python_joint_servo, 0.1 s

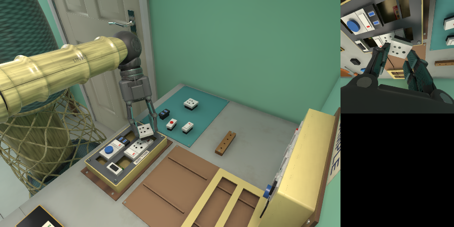R joints 99 36 79 120 -106 -98 -49, 667 -100 897, 29 -31 -91, 74 68 1, 43. Torso joints 568. Camera 924 -485 1321, -31 70 -64, 93 37 -4
arm.servo_j([1.722, 0.624, 1.380, 2.095, -1.849, -1.708, -0.853])
arm.gripper.move(0.043)
torso.move(0.568)

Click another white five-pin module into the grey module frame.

arm.servo_j([1.821, 0.630, 1.265, 2.064, -1.691, -1.716, -0.547])
arm.gripper.move(0.033)
torso.move(0.567)
